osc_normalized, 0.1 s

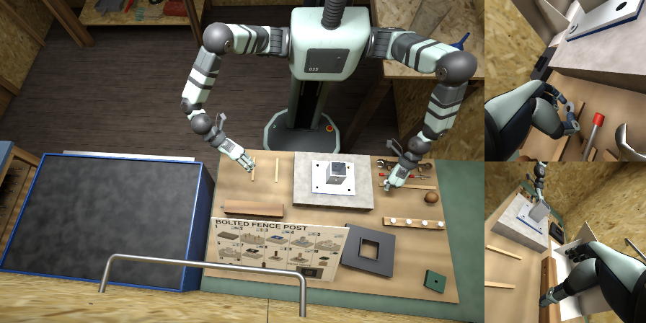R 508 -284 213, 14 22 -97, 48 84 26, 81, tips 13 -10 103, 18 89 104, 3 90 105, -11 90 102. L 500 282 41, 0 0 -100, -92 39 0, 12, tips 14 -22 91, 14 -55 92, 5 -37 55, -9 -35 49. Base. Camera 889 -161 1136, -38 -12 -92, -10 99 -9

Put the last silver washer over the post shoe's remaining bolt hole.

[0.000, 0.000, 0.000, 0.000, 0.000, 0.000, -1.00, 0.000, 0.000, 0.000, 0.000, 0.000, 0.000, 0.000, 0.000, 0.000, 0.000, 0.000, 0.000, -0.019, -0.069, 0.100, -0.001, -0.001, 0.012, 1.00, 0.000, 0.000, 0.000, 0.000, 0.000, 0.000, 0.000, 0.000, 0.000, 0.000, 0.000, 0.000, 0.000, 0.000, 0.000]
